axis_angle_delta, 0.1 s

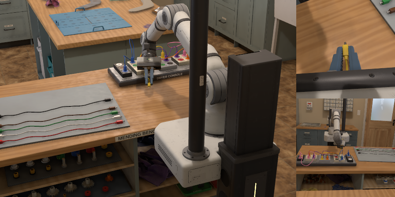R 598 63 68, -69 27 -67, 36 93 0, 11. Base. Camera -1238 728 937, 85 -30 -44, -35 -94 -2

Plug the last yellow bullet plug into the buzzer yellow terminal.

position: 0.9 -1.7 5.5; rotation: -0.29 -0.84 0.46 13.3; gripper: 0.0
